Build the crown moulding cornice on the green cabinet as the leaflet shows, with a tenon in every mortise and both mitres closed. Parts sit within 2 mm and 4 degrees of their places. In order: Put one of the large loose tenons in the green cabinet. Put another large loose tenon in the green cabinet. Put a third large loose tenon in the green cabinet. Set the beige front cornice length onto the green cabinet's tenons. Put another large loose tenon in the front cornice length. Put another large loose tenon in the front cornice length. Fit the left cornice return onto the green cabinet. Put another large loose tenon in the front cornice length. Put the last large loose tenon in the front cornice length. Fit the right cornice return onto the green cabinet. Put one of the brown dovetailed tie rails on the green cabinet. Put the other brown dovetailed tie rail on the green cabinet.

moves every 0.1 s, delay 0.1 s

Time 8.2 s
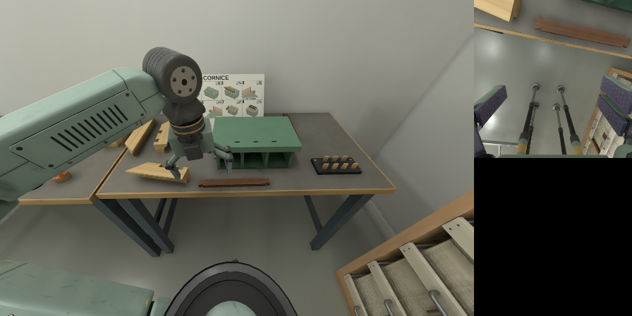C543 R484581324504600507598494521120e421544256

hold
R500497500
R500491500e500491500
R500483500e500483500
R500480500e500478500
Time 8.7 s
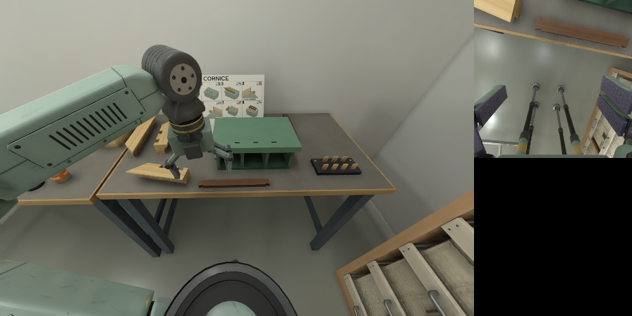C543 R484580324504600507598494521120e422545256

R500485500e499483500
R500492500
hold
hold
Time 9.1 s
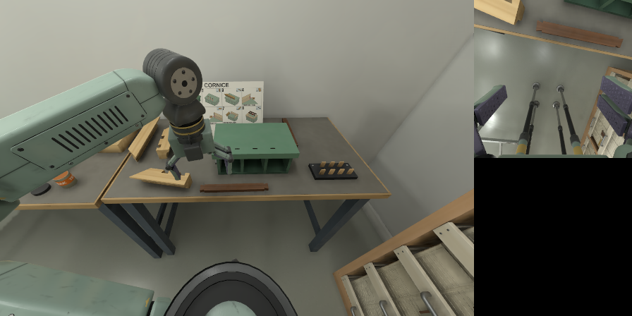C543 R484582324504600507598494521120e421544256

hold
hold
hold
B508502500
B521506500
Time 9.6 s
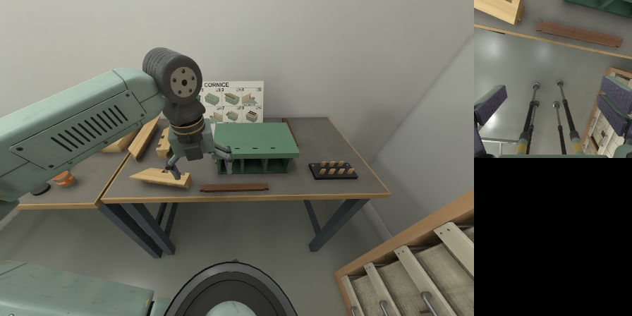C543 R484581324504600507598494521120e421544256

B537510500
B549514500
B554515500
B551514500
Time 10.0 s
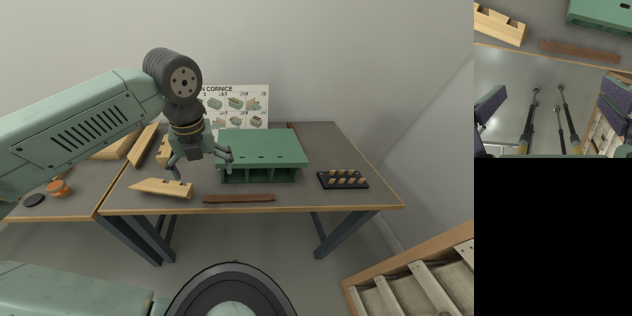C543 R484581324504600507598494521120e422544253

B543511500
B527507500
hold
hold
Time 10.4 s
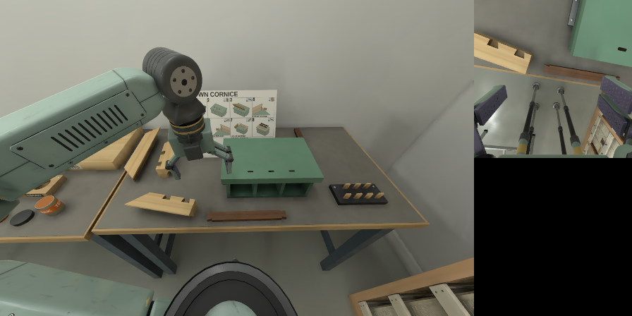C543 R484581324505600507598494521120e422544255

hold
hold
hold
hold
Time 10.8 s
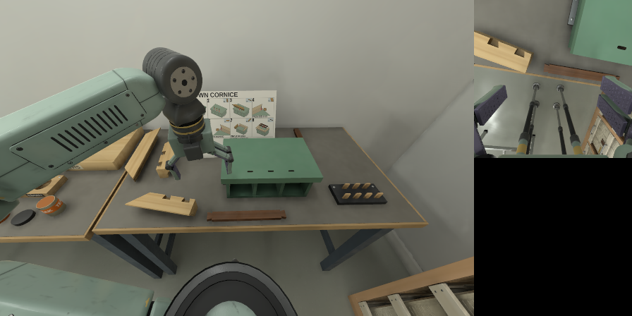C543 R484581324504600507598494521120e421544256

R503499500501501500460
R515498503503504500460
R530497505506508501460
R544496508508512502460
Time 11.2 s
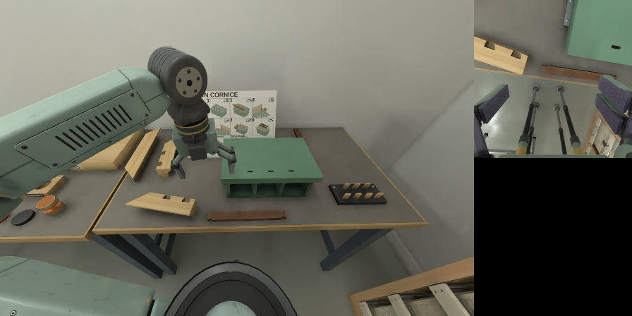C543 R488581325505599510598494517112e422543258

R552496509509515502460e511494542
R554498510508516501460e513501552
R555500511508518501460e517507560
R555501511507519502460e523505560
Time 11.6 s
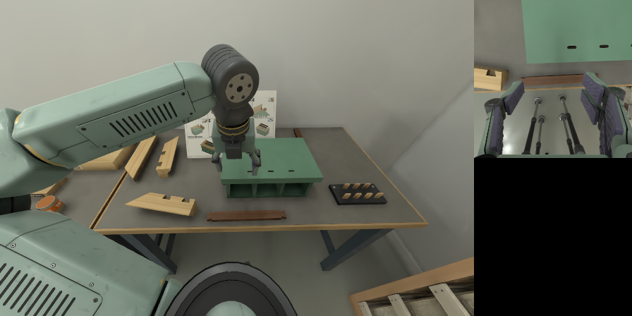C543 R509580329505598520600496495077e426540273

R555502510506519502460e528499553
R555503510505521502460e533502553
R555504511505521502466e536506553
R554506511504522502500e538506548
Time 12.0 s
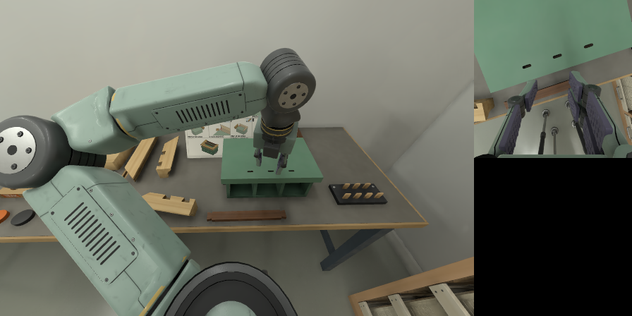C543 R531580333508596526594501467041e438540297

R555507511504523502500e540501540
R554508511504523502500e540502535
R554508512504523502500e544516540
R553510512503523502500e545520538
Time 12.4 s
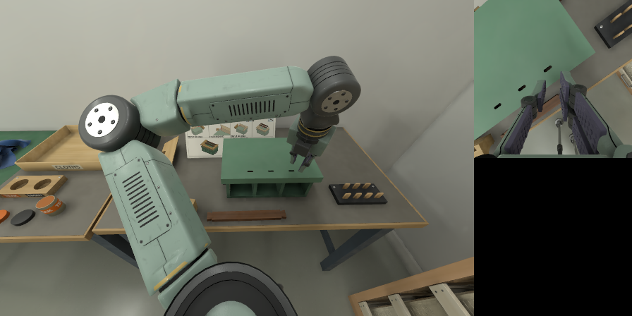C543 R554583338513595528579507439020e455542315

R553512512503523502500e545514530
R553512511503523503500e544507523
R553514511502523504500
R551516511501522504500
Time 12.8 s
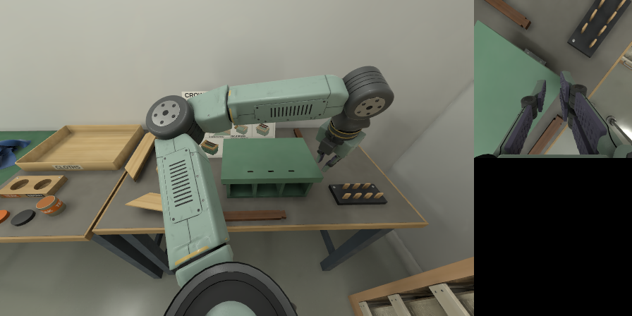C543 R576588342517595526555512417020e474548328

R551519511500522505500
R548523510498521507500
R545528510496520508500
R540534509492517510500
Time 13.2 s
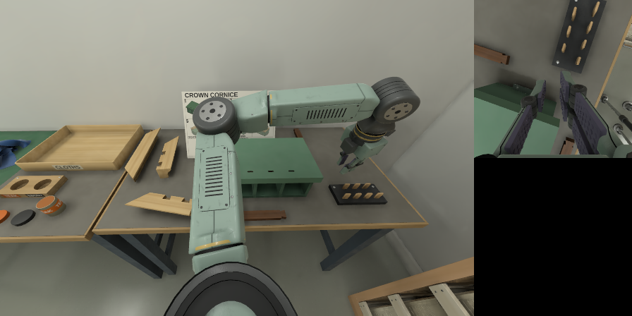C543 R596597346515597518526514405020e495551335

R534538508490514511500e554517503
R527537506491511510500e546516500
R519532505493508507500
R511526503495505504500
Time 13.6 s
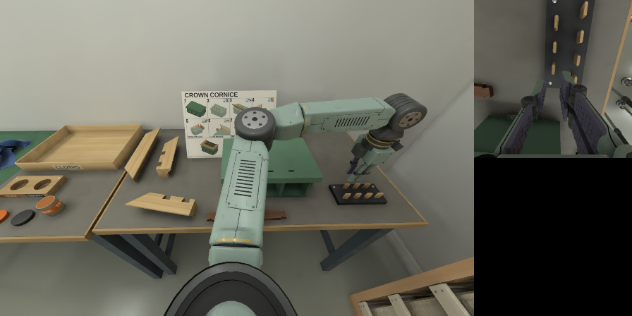C543 R610611349503600504506504400020e516558336

R505521502498503502500
R502513501500501501500
R500505500500500500500
hold
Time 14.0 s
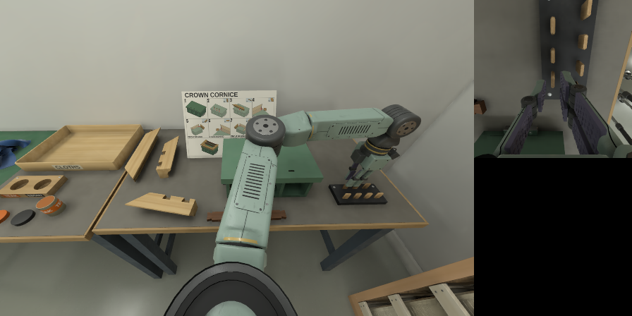C543 R612619349500600500502500400020e523562336

hold
hold
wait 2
R500507501
R500514501
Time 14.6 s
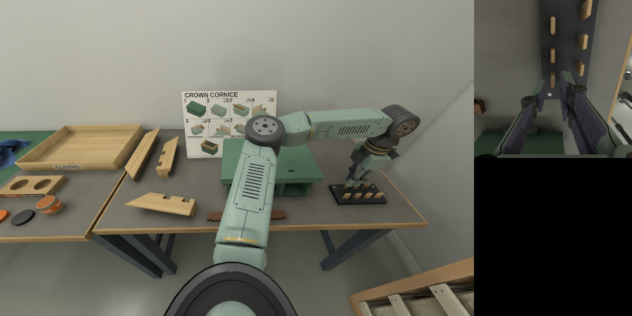C543 R612619349500600500503500400020e523563336

R499517500
R499515500
R500510500
hold
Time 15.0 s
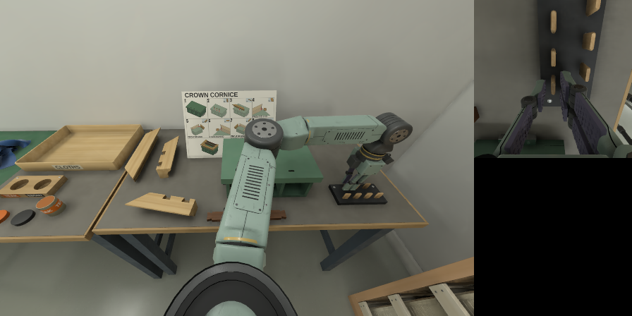C543 R612625349500600500503500400020e522565337

hold
R500499500500500500480
hold
hold
hold
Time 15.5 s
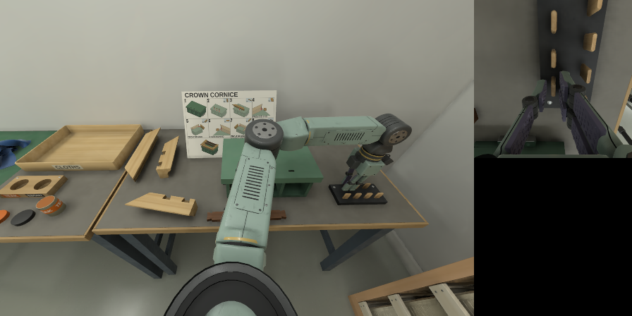C543 R612625350500600500503500400015e522566337

hold
hold
hold
hold
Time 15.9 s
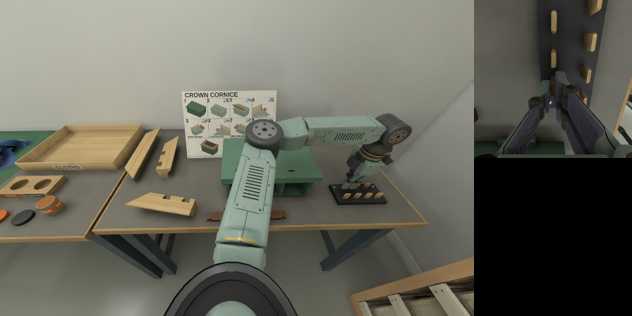C543 R612625350500600500503500400005e522566337

hold
hold
R499489500
R498477500501500499500
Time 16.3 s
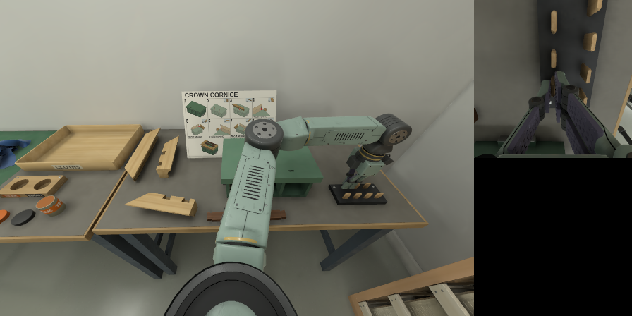C543 R612625350500600500503500400005e522566337

R494469500503500497500
R489468500506500495500
R483461500509500492500
R477454500511500490500
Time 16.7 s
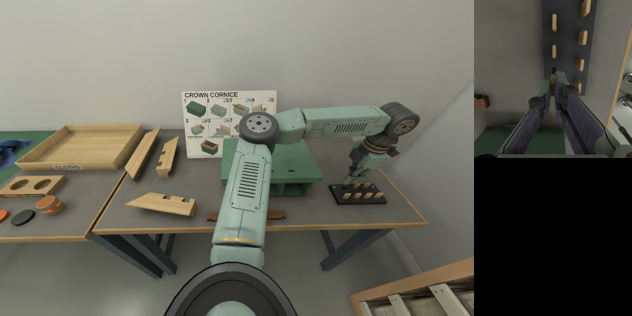C543 R609612349505600506503506400005e513557336

R468454499510500491500
R462458499509500493500
R455466499507500495500
R450472499505500498500
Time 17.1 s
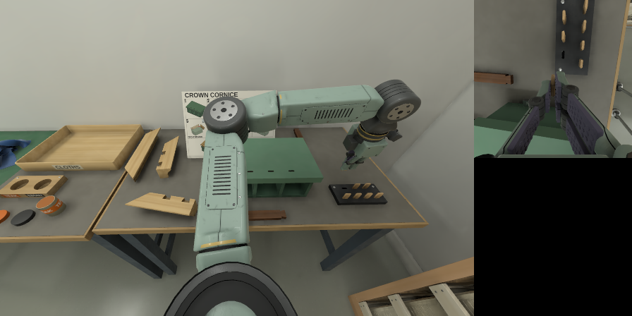C543 R597596349517597520504519402005e497550334

R446479498503499501500e450495487
R444483498502499502500
R443487498501499503500
R443489499501500504500
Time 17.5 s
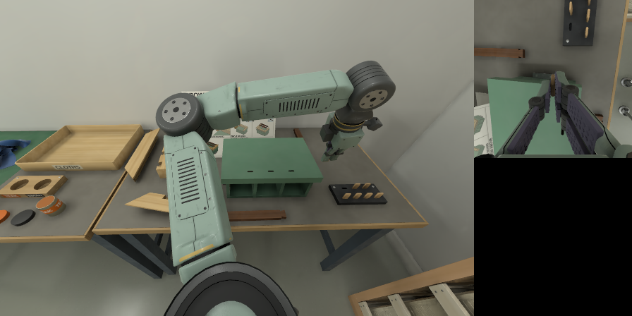C543 R576586348518595526505526404005e476547329

R442491498500500505500
R442492498498499505500
R442494498496499506500
R440496497494500506500
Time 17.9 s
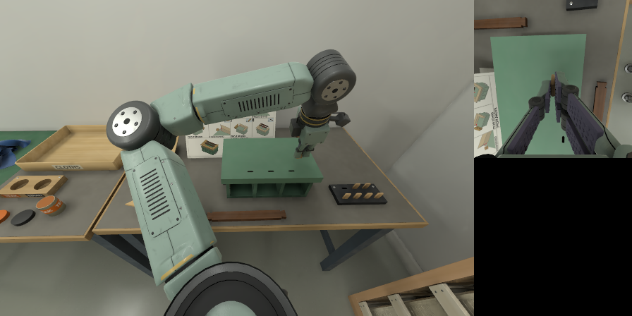C543 R552582347514595527504527404005e457547319

R440502497490500506500
R443507497486500507500e473501475
R452513497484500507500e481498480
R464516497486500506500e488501488
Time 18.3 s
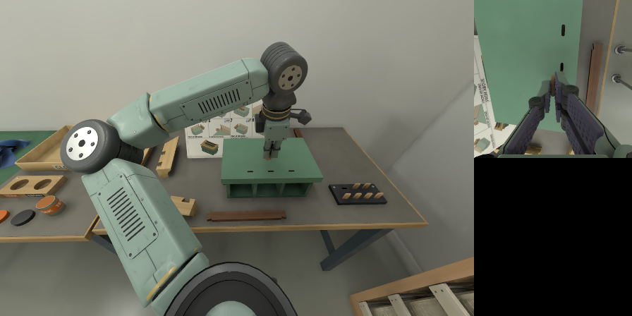C543 R528582346506599515503515401005e443550309

R478519498490500503500e493501492
R489519500494500502500e495494491
R496512500e498491493
Re499496497
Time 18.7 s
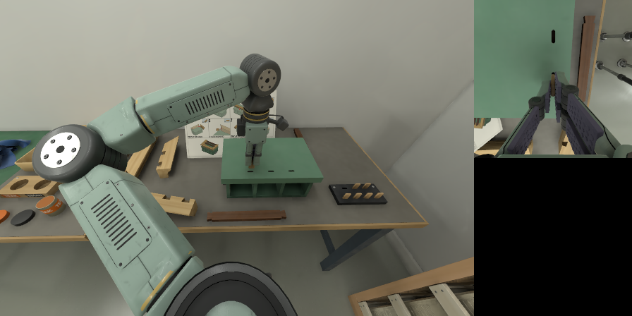C543 R517589345500600500502500400005e439549304

R500500500
hold
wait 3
R500501500
R500504500
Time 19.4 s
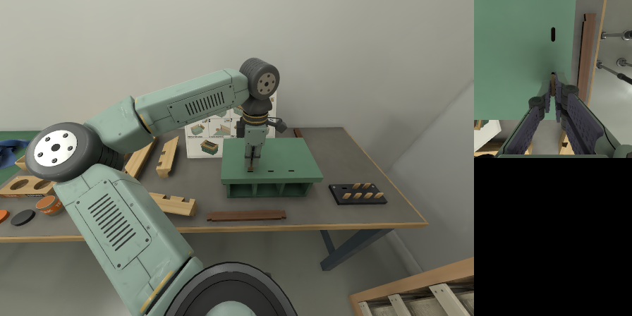C543 R517590345500600500502500400005e439548303

R500506500
R500506500
R500506500501499500500
R500506500
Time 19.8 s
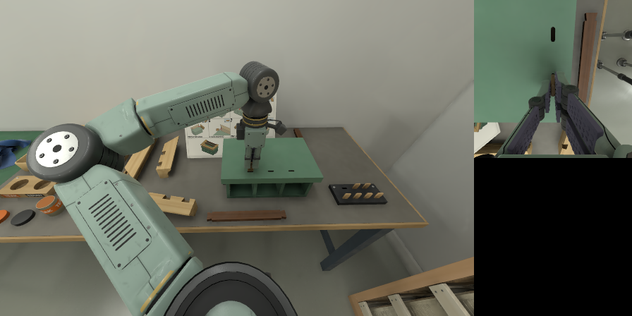C543 R517592345500600500502500400005e439549303

R500506500500500500500
R500507500
R500509500
R500508500
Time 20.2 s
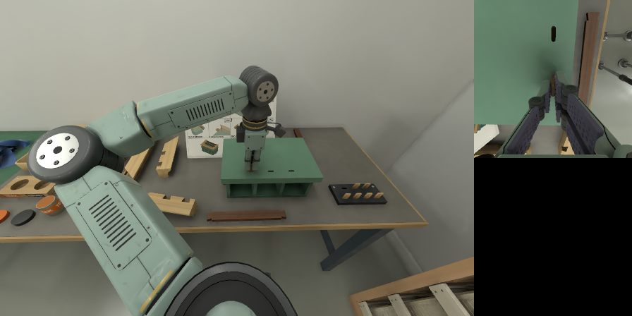C543 R517594345500600500503500400005e438550303

R500509500
R500510500
R500510500
R500510500
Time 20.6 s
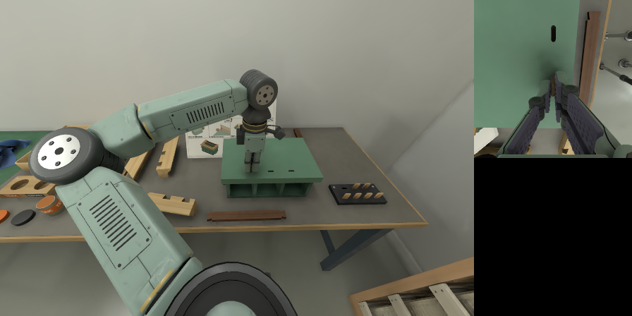C543 R517596345500600501503501400005e438551304

R500510500
R500511500
R500510500
R500512500
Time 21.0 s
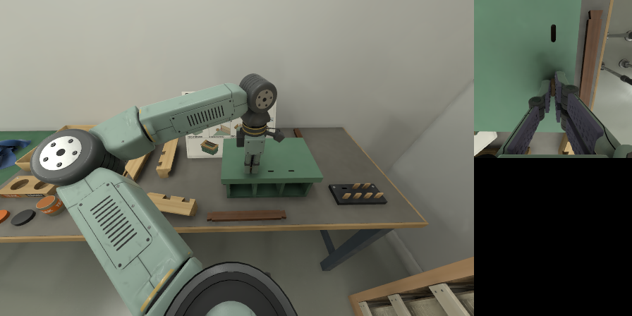C543 R517598345500600501503501400005e438552304

R500514500
hold
hold
hold
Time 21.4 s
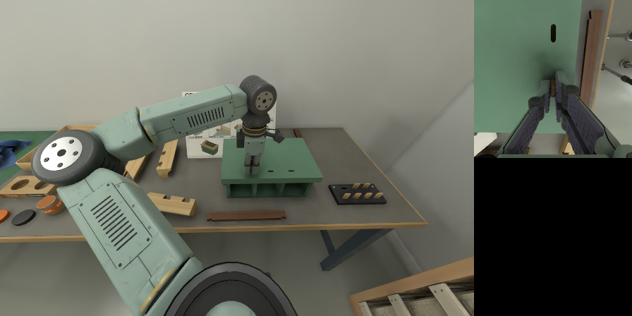C543 R517599345500600501503501400005e438552304

hold
R500505500
R499500500500500500514
R499499500
hold
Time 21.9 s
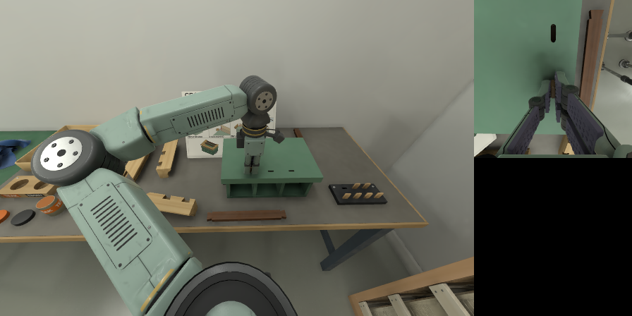C543 R517599345500600501503501400005e438552304

hold
hold
hold
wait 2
R501490500
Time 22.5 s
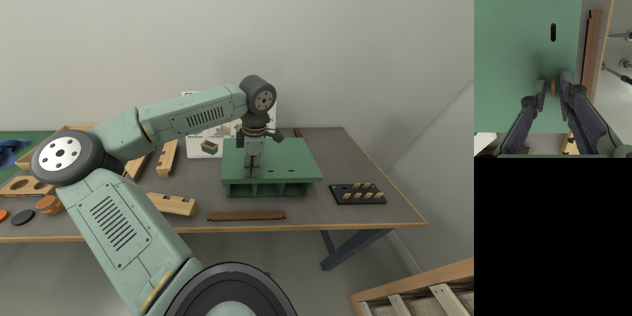C543 R517599345500600501503501400020e438552303

R504478500502500499500
R511469501509500498500
R520468502515500496500
R531473502517500495500
